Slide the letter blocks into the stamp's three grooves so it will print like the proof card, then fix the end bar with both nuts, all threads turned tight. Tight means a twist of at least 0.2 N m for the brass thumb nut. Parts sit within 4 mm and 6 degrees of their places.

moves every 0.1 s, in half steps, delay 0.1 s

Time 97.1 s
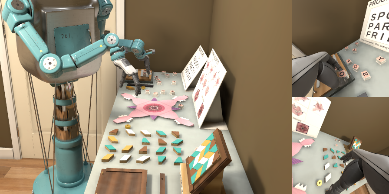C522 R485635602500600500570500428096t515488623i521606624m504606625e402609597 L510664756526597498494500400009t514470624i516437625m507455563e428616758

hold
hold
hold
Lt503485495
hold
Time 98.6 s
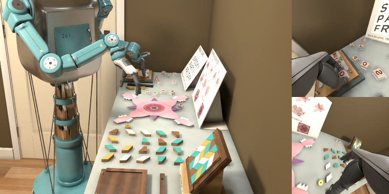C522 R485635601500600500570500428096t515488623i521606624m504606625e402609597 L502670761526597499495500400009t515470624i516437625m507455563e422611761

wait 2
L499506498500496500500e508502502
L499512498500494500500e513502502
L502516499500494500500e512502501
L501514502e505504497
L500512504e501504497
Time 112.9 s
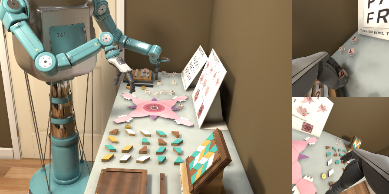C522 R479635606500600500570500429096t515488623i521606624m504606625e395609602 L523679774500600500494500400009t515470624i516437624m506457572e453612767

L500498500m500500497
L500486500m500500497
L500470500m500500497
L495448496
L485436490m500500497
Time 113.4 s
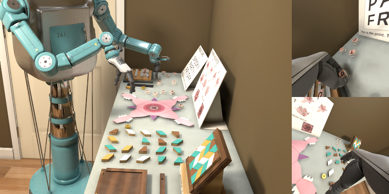C522 R479635606500600500570500429096t515488623i521606624m504606625e395609602 L523673774500600500494500400009t515471624i516437625m506457567e452610769

L460446472e469490519
L431466453e454500511
L421490445500498500500m500499498e446508502
L423510446
L445524461499498503500
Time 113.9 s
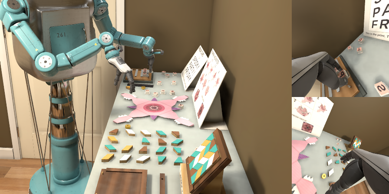C522 R479635606500600500570500429096t515488623i521606624m504606625e395609602 L509665764501600500495500400009t515471624i516437625m506456563e441611771

L471526479
L488520491
L495510496
hold
hold
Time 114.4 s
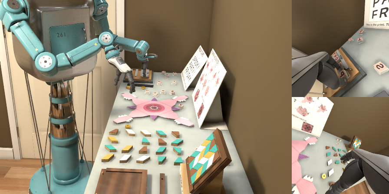C522 R479635606500600500570500429096t515488623i521606624m504606625e395609602 L503670760499600500496500400009t515471624i516437625m506456563e438613769

hold
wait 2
L499506503500498500500
L500512504500496500500
L499514503
L499514503
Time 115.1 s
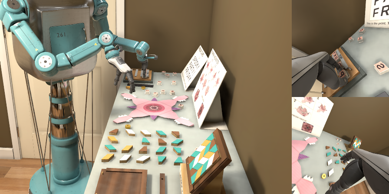C522 R479635606500600500570500429096t515488623i521606624m504606625e395609602 L503672761499600500497499400009t515471624i516437625m506456563e438613768

L497512504
L499510507
L501506515
L501504522t501490497i501509497
L500504534t500496499i500503499
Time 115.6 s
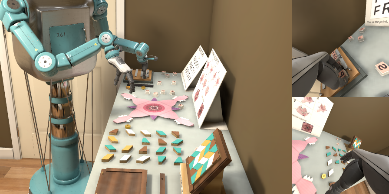C522 R479635606500600500570500429096t515488623i521606624m504606625e395609602 L503673763499600500497500400010t515471624i516437624m506456563e437613769

L501502540t500501500i500499500
L500502530i500498500e496486514
L500502513t500501500i500498500
Lt500501500i500498500
hold
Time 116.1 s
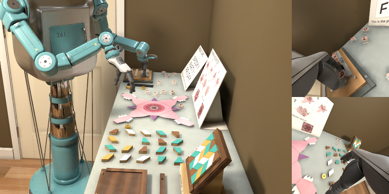C522 R479635606500600500570500429096t515488623i521606624m504606625e395609602 L503674769499600499497499400013t515473624i515435624m506456563e436610771

hold
Lt500501500m500500501
L500498500
L500488500
L502476499t500503500i500497500m500501504
L513464491500502500500i500496501m500500506
L527458479500506500500t501503501i500496501m500500506
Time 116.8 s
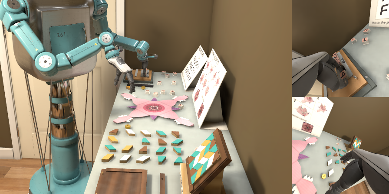C522 R479635606500600500570500429096t515488623i521606624m504606625e395609602 L503670769499600500497499400016t514475624i515432625m506456566e437610772

L547470461500512500500m500500506
L562486446500516500500m500500502e563506486
L570496440502516499500i500499500m500500502e573508479
L568502441500518500500m500500502e570508474
L560518447499518498500e557510471
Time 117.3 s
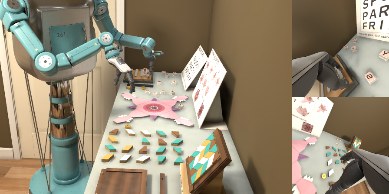C522 R479635606500600500570500429096t515488623i521606624m504606625e395609602 L518665756499600500485500401020t515478625i515429625m506456572e453611767

L550532457499516498500
L531536474499510498500m500500501
L516528487500506500500
L503518494
hold
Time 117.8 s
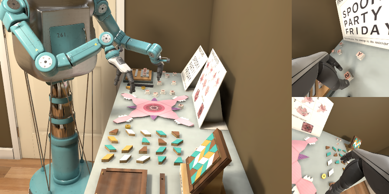C522 R479635606500600500570500429096t515488623i521606624m504606625e395609602 L527672749499600501475500403020t515478625i515428625m507456574e459614762

L500502500
hold
hold
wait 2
L500508504
L502516508499498498500
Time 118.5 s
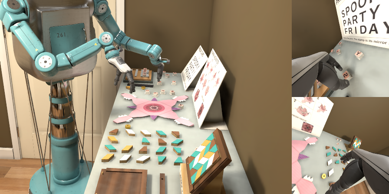C522 R479635606500600500570500429096t515488623i521606624m504606625e395609602 L527673749500600500475500403020t515478625i515428625m507456574e459614762

L502524508
L503526505t500496500i500503500
L502522504t500493500i500508500
L501516502i500511500
Lt500494500i500505500
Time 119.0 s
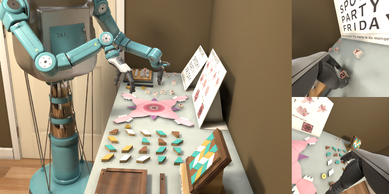C522 R479635606500600500570500429096t515488623i521606624m504606625e395609602 L527679750500600500476500403011t515472625i515435626m507456574e459615761

Lt500499499
Lt500493498i500506498m500500499
Lt501487496i502512496m500500497
Lt501484495i502516495
Lm500500497
Lm500500497
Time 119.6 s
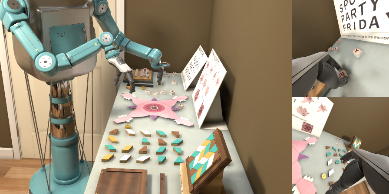C522 R479635606500600500570500429096t515488623i521606624m504606625e395609602 L527679750500600500476500403009t515470624i515437625m507456571e459615761

Lt501485496m500500497
L500498500m500500497
L500488500
L498472501m500500497
L494448501500496500500e501484518
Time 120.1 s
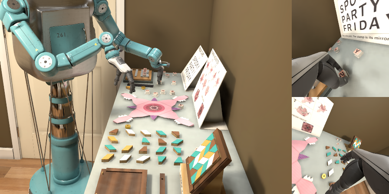C522 R479635606500600500570500429096t515488623i521606624m504606625e395609602 L527677750500600500476500403009t515470624i515437625m507456567e458615762

L482432505500492500500m500500497
L452444517500486500500
L418468526498482501500m500499498
L405492531500480500500
L409508529500482500500e426496519
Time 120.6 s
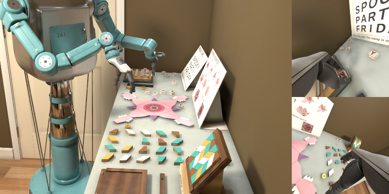C522 R479635606500600500570500429096t515488623i521606624m504606625e395609602 L512665755501600499488499401009t515470624i515437625m507455564e447612768

L433522520501486502500
L464526513501492502500
L485520506
L494508501500498500500
hold
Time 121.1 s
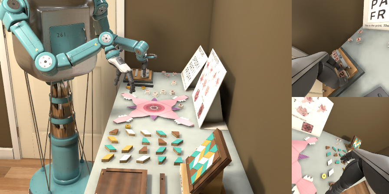C522 R479635606500600500570500429096t515488623i521606624m504606625e395609602 L503670758501600500495500400009t515470624i515437625m507455563e438612769

hold
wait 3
L501508502
L501514502
L500516500
L500514500
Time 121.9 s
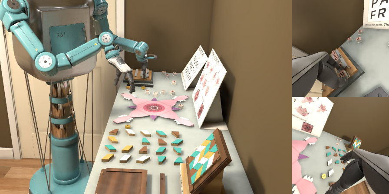C522 R479635606500600500570500429096t515488623i521606624m504606625e395609602 L503672758501600500495500400009t515470624i515437625m507455563e438613769

L501512502
L501508506
L500506513
L501506522t501488497i502512497
L500504525t500496499i500504499
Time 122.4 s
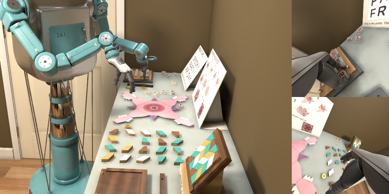C522 R479635606500600500570500429096t515488623i521606624m504606625e395609602 L503673760501600500495500400009t515470624i515437625m507455563e438612769

L500504521t500501500i500499500
L499504514t500501500i500498500
Lt500501500i500498500
Lt500502500i500498500
Lt500504500i500496500
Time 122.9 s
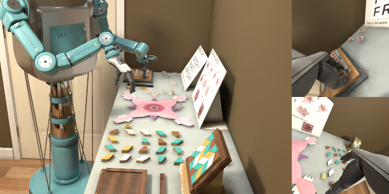C522 R479635606500600500570500429096t515488623i521606624m504606625e395609602 L503674763501600500495500400013t515473624i515435625m507455563e437612770

Lt500503500i500496500
Li500495500
L500500500
hold
L500496500i499496500
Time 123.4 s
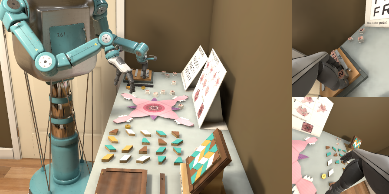C522 R479635606500600500570500429096t515488623i521606624m504606625e395609602 L503674763501600500495500400017t515476624i515432625m507455563e437612770

L501484502
L501476493i499496500m500501504
L499472473i500500501m500500506e512498501
L499480455i500502500m499500506
L498496442i501503500m499500506
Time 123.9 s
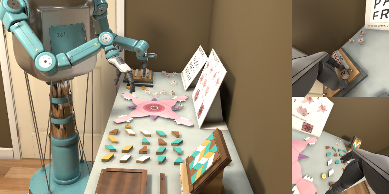C522 R479635606500600500570500429096t515488623i521606624m504606625e395609602 L503668758501600500495500400019t515476624i515428626m507456569e439612770

L499514451m500501504
L500526487m500501504
L500526516m500500502
L499514523
L500504521
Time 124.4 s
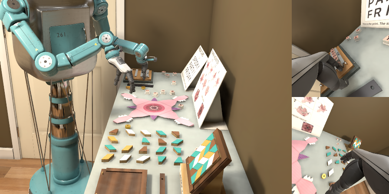C522 R479635606500600500570500429096t515488623i521606624m504606625e395609602 L503673755501600500495500400018t515476624i515430625m506457574e439614767

L501500518
L500500513
hold
hold
L501500502i499499500
Li499498500
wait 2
